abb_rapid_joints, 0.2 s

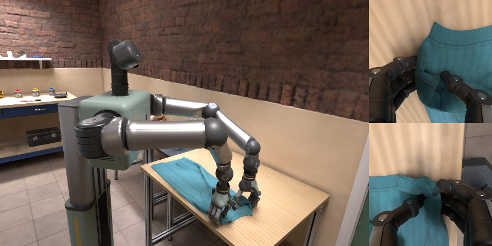R joints 96 -7 -131 84 -49 10 -43, 488 44 16, 0 0 -100, -71 -70 0, 17, tips 0 -15 141, 23 19 145, 0 19 145, -23 19 145. L joints 86 19 -116 65 -64 8 158, 619 173 18, -1 0 -100, -94 -34 1, 33, tips 0 25 144, 23 -26 146, 0 -26 146, -23 -24 146. Torso joints 789. Base. Camera 406 -832 737, -11 95 -30, 99 12 4
T_ROB_R: MoveAbsJ [96.3,-6.7,-130.6,83.6,-49.5,10.4,-42.7], vmax, fine, tool0;
T_ROB_R: g_MoveTo 16.8;
T_ROB_R: Set_thumb [0.0,-15.4,141.1];
T_ROB_R: Set_index [23.0,19.4,144.8];
T_ROB_R: Set_middle [0.0,19.1,144.8];
T_ROB_R: Set_ring [-23.0,19.4,144.8];
T_ROB_L: MoveAbsJ [86.3,18.7,-115.9,64.5,-64.3,8.1,158.4], vmax, fine, tool0;
T_ROB_L: g_MoveTo 32.5;
T_ROB_L: Set_thumb [0.0,24.7,143.5];
T_ROB_L: Set_index [23.0,-25.9,145.8];
T_ROB_L: Set_middle [0.0,-25.6,145.9];
T_ROB_L: Set_ring [-23.0,-24.2,146.0];
Set_torso [788.7];
Set_base [0.0,0.0,0.0];

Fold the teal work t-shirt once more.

T_ROB_R: MoveAbsJ [96.1,-6.8,-130.7,83.3,-49.5,10.4,-42.8], vmax, fine, tool0;
T_ROB_R: g_MoveTo 18.6;
T_ROB_R: Set_thumb [0.0,-17.4,143.2];
T_ROB_R: Set_index [23.0,19.4,145.7];
T_ROB_R: Set_middle [0.0,19.1,145.7];
T_ROB_R: Set_ring [-23.0,19.4,145.7];
T_ROB_L: MoveAbsJ [86.1,18.7,-116.0,64.4,-64.0,7.7,158.5], vmax, fine, tool0;
T_ROB_L: g_MoveTo 14.0;
T_ROB_L: Set_thumb [0.0,13.4,140.9];
T_ROB_L: Set_index [23.0,-19.9,144.1];
T_ROB_L: Set_middle [0.0,-19.5,144.3];
T_ROB_L: Set_ring [-23.0,-18.4,144.4];
